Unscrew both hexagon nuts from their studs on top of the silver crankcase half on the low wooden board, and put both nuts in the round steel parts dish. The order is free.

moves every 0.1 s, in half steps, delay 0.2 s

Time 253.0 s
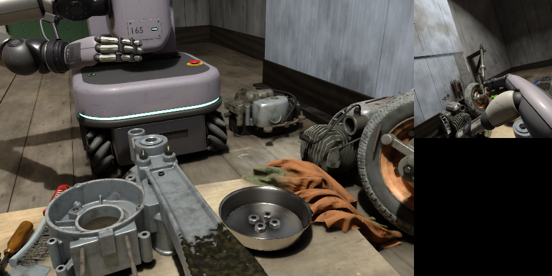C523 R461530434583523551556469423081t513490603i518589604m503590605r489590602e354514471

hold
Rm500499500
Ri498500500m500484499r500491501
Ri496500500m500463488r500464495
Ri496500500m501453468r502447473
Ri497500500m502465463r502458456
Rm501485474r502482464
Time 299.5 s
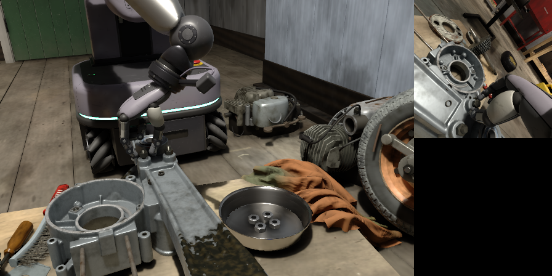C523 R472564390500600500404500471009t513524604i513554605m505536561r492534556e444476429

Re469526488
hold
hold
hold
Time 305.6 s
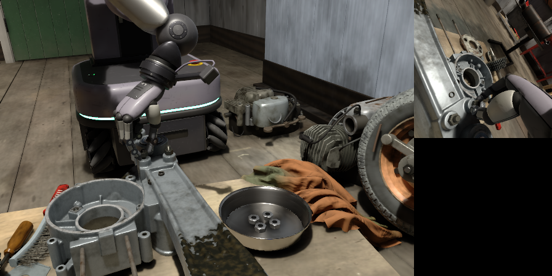C523 R472564390500600500439500421003t513527604i513549605m505537559r492534553e430470426

R499498501500350500500
R499498499500350500500m500500498r500501498
R499498499499350501500
R499498499499350501500
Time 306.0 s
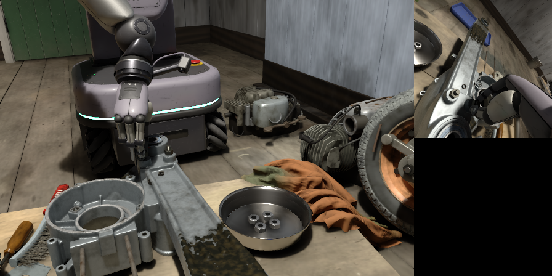C523 R472564390500600500516500401003t513528604i513550605m505537556r492534550e417465427

R499498499499350501500
R500498497500350500500m500500499r500501499
R500498497500350500500e521530490
R500498497500350500500
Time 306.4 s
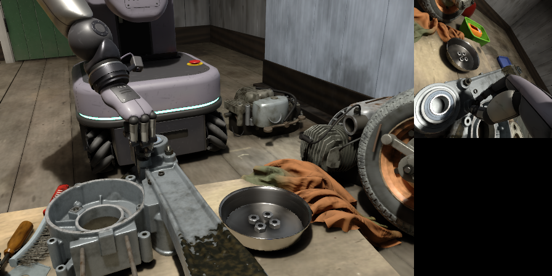C523 R473564390500600499584500445003t513528604i513550605m505537555r492535549e412464427

R500498497500356500500
R500498500500386500500
R500498500500430500500t499505499i501495498
R500498500500506500500t499501500i500498500
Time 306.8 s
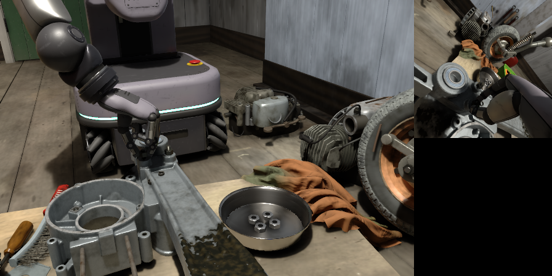C523 R473564390500600500597500523003t514528604i513550606m505537554r492536548e419472425

R500498500500574500500t500498500i500499500
R499498501500622500500t500497500i500501500
R499498501500644500500t500496500i500502499
R499498501500650500500
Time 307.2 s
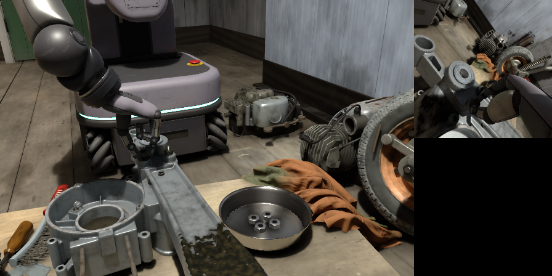C523 R473564390500600500598500521005t513527604i513551606m505537554r492536548e416469426

R497498503500652500500
R497498503500652500500i500502500m500500501e497492503
R497498503500652500500t500501500m500500502r500499503
R496498501499652501500m500498504r500498505
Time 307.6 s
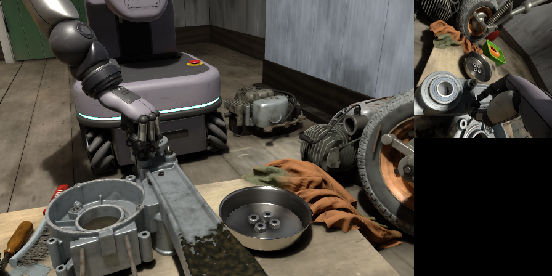C523 R473564390501600500582500443009t513524604i513553605m505537554r492536548e412464428

R496498501500650503500m500498504r500498505
R499498501500650503500i499500500m500499503r500500504
R500498500499650501500m500500502r500500503e586534497
R501498501499652501500m500500502
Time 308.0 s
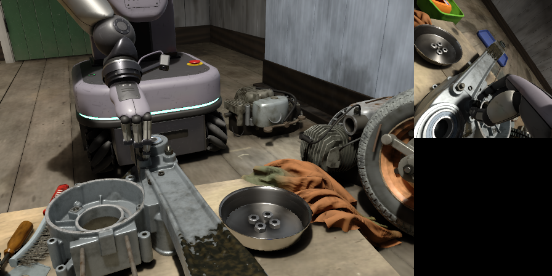C523 R473564390501600500513500401008t513524604i513555605m506535558r492533553e421466427

R500500503499652501500t499499500
R500498503501652501500
R500500503501644501500m500501501
R501498504501604501500
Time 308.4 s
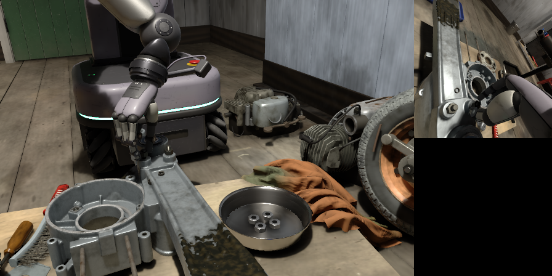C523 R473564390501600499435500424008t513524604i513555605m506535560r492534555e434473426

R501498504500558500500
R500498503500522500500m500501501
hold
hold
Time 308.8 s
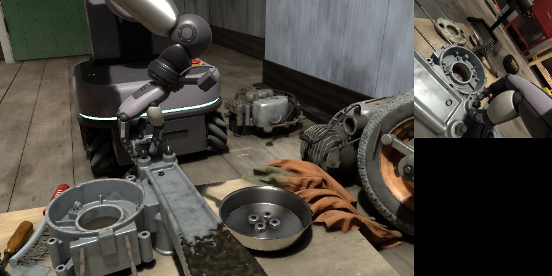C523 R473564390500600500405500470009t512524604i513555605m506536561r492534555e439480427

hold
R500498500500508500500t500505500i500495500
R500498500500516500500
R500498503i500495500
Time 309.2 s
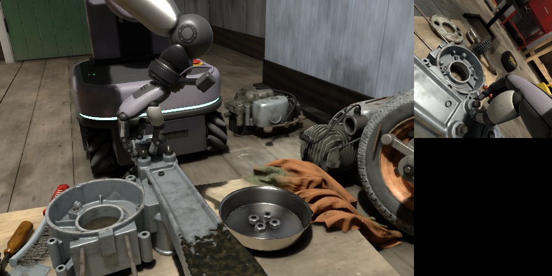C523 R473564390500600500404500472008t512525604i513554605m506536562r492534555e439480427

R500500503500498500500t500501499i500498499
R500500503500454500500t501505498i501494498m500500499r500500499
R499498501499408501500t501506498i501493498m500500497r500500497
R499498501499372501500
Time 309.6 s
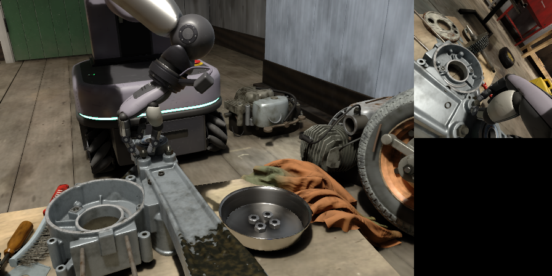C523 R473564390500600500403500475004t512527604i513551605m506537562r492534555e440481427

R499496501500356500500m500500497
R499498501500352500500i501495498m500500497r500500498
R499498501500350500500t500507498r500500498
R499498501500350500500m500500497r500500498e409460502
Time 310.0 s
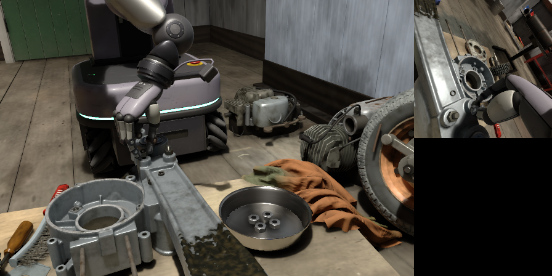C523 R472564390500600500447500415003t513527604i513549605m506537558r492534552e430470426

R499498501500350500500
R500498500500350500500m500500498r500501498
R499498499499350501500
R500498497499350501500t499505499m500501499
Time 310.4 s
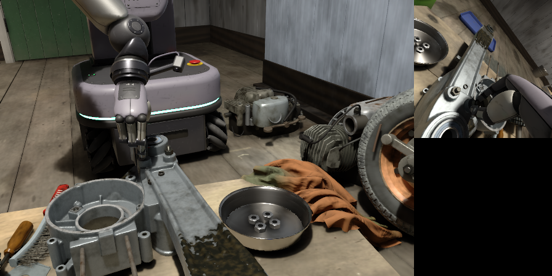C523 R472564390501600500527500404003t514528604i513550605m506537555r492534550e417465427

R500498497499350501500
R500496497500350500500r500501499
R500498497500350500500e523532489
R500498497500350500500
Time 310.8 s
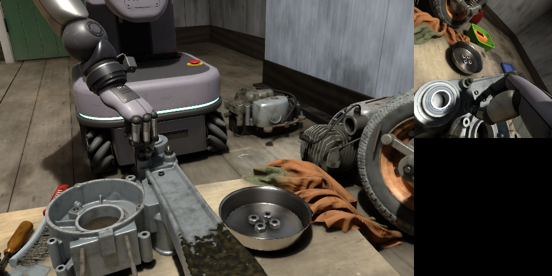C523 R473564390500600499589500454004t513527604i513549605m506538554r492535549e412464427

R501498499500356500500
R500498500500386500500
Rt499504499i501496499
R500498500500506500500t499501500i500498500
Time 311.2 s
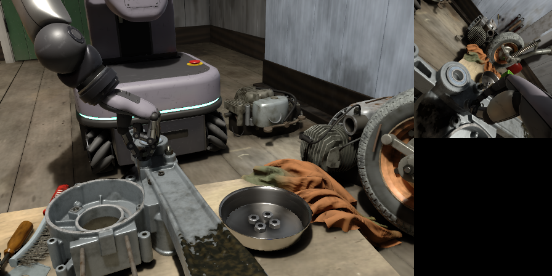C523 R473564390500600500595500531003t513528604i513550605m506538554r492536548e419472425

R499498501500574500500t500499500i500500499
R499498501500622500500t500497500i500501499
R499498501500644500500i500501500
R500496503500650500500
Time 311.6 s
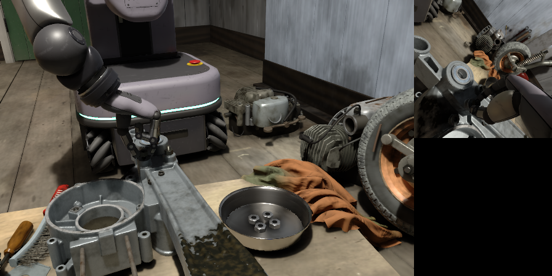C523 R473564390500600500599500512006t513527604i513552605m506538554r492536548e416469426

R497496503500652500500
R497498503500652500500e496490504
R496498501500652500500
R497498503500652500500t500499500i500501500m500499504r500499503
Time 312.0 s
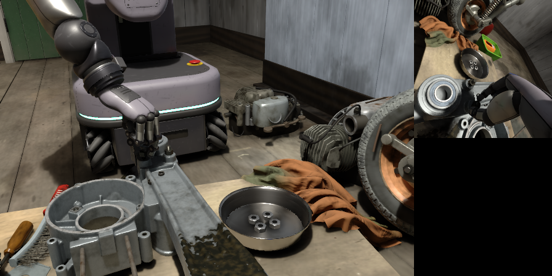C523 R473564390501600500576500435008t513525604i513553605m506538554r492536548e412463428

R499498501500650503500
R499498501500650503500m500499504r500499504e584526494
R499500501500650503500m500499503r500499503
R500500503499652501500i500501500r500499503
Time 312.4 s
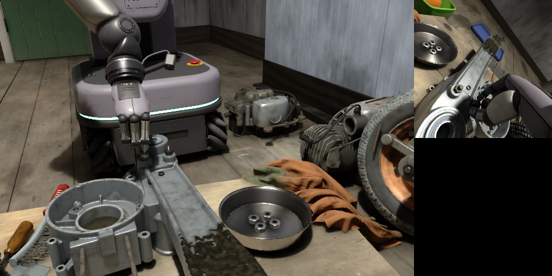C523 R473564390501600500502500400008t513524604i513554605m506537558r492534551e421465427

R500498503499652501500m499500502r500500503
R500498503499652501500m499500502
R500498503501644501500
R501500504501604501500i499500500m500501501
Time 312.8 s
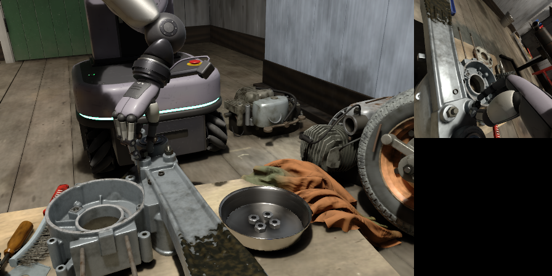C523 R473564390501600499427500431009t513524604i513555605m505536561r492534555e434473426

Rm500501501
R500498503500522500500
hold
hold
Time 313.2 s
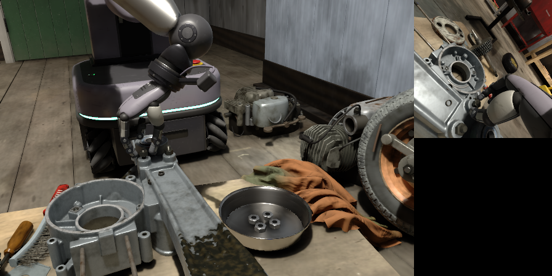C523 R473564390500600500405500470009t513524604i512555605m505537562r492534555e440480427

hold
R500498500500506500500t500504500i501495500
R500498500500510500500
Rt500504500i501495500
R499498501500494500500t499500500i500498500
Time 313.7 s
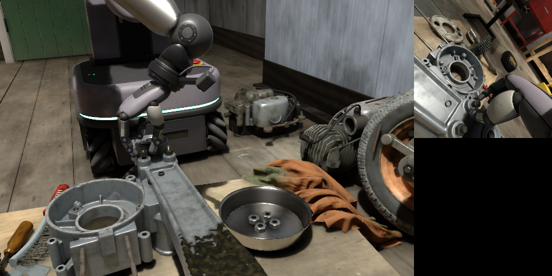C523 R473564390500600500404500472006t513526604i513553606m505537562r492534555e440480427

R499498501499452501500t500504499i500494498m500500499r500500499
R497498503499408501500t501506498i501493497m500500497r500500497
R499498501500374500500t500508498i501492498
R497498503500358500500i501493498m500500497
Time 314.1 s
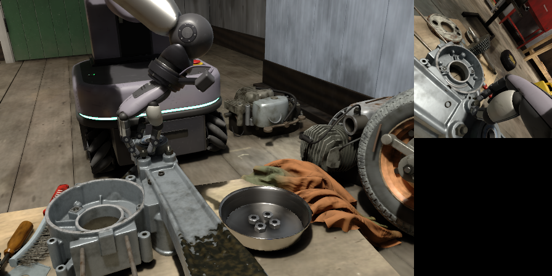C523 R472564390500600500407500464004t513527604i513550605m505537562r492534555e438477427

R499498501500352500500m500500497r500500498e421446496
R499498501500352500500t500507498r500500498
R499498501501352501500m500500497r500500498
R499498501500352503500
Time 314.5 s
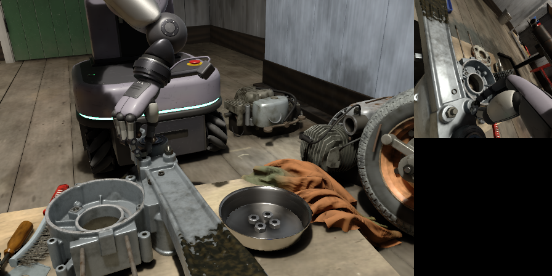C523 R472564390501600499458500409003t513527604i513549605m505537558r492534552e426468426

R499498501499350501500t499507498m500500498r500501498
R499498499500350500500
R499498499500350500500
R497498497500350500500
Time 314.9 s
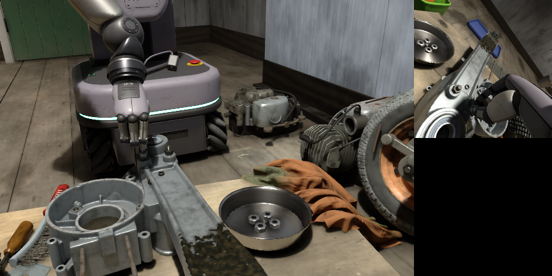C523 R472564390500600500537500407003t514528604i513550605m505537555r492535549e414464427

R497498497500352500500
R500498497500352500500e523532489
R500498497499352501500
R500498497499358501500
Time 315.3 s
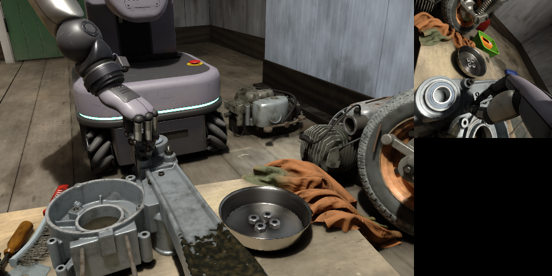C523 R473564390500600500593500464003t514528604i513550605m505537555r492535549e413465427

R500498497500388500500
R499498499500432500500t499505499i501495499
R500498500500506500500t499501500i500498500
R500498500500574500500t500498500i500500499
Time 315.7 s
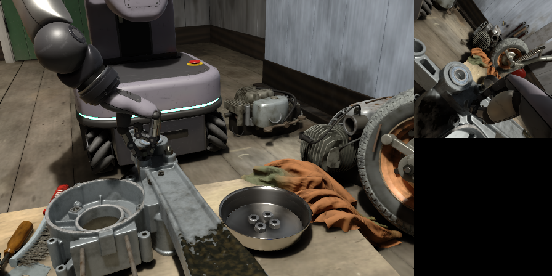C523 R473564390500600500593500536003t514528604i513550605m505537555r492535549e420473425

R500498500500622500500t500497500i500501499
R499498501500644500500t500496500i500502500
R499498501500650500500
R497498503500652500500i500501500e479474510
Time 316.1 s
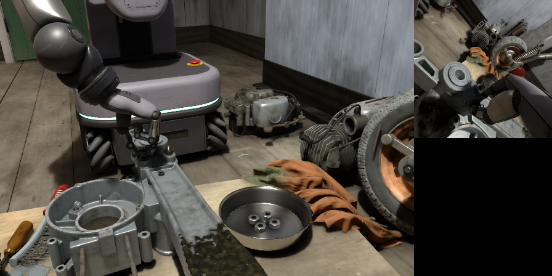C523 R473564390500600500599500511005t513527604i513552605m505537555r492535549e416469426

R497498503500652500500i499501500m500500501r500500501
R496498501499652501500t500501500i500501500m500501503r500499503
R496498501499650501500i500501500m500500503r500499505
R496498501499650501500t499500500m500500503
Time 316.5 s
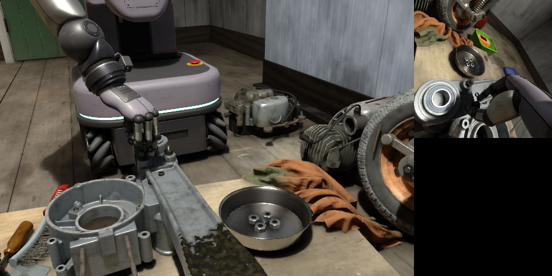C523 R473564390501600501568500427009t513524604i513554606m505537555r492535549e412464427

R499498501499650501500r500500503
R500498503499652501500m500500502r500500502
R500500503500652503500m500500502
R500500503500652503500m500500502
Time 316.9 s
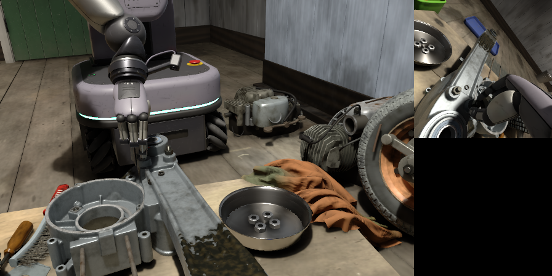C523 R473564390501600500492500400009t513524604i513554606m505537559r492534554e424467426

R500498503501650501500m500500502
R501498504500642500500
R501498504500604500500m500500501
Rm500500501
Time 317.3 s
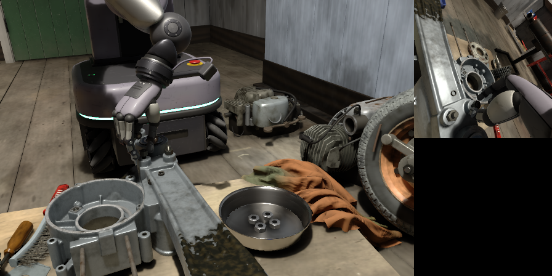C523 R472564390500600500421500439009t512524604i513554606m505537561r492534555e436476427

hold
R500498500500506500500
hold
hold
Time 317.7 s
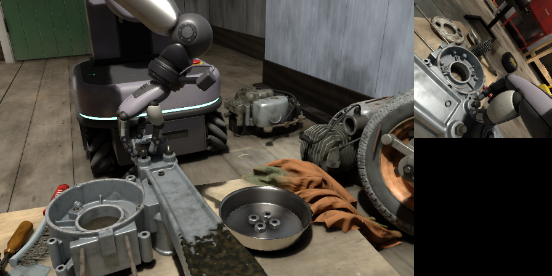C523 R473564390500600500404500470009t512524604i513554606m505537562r492534555e439479427

hold
R500498500500510500500t500505500i500494500
R500498500500518500500
R500498503500514500500t500505500
R500500503500498500500t500502499i500496498
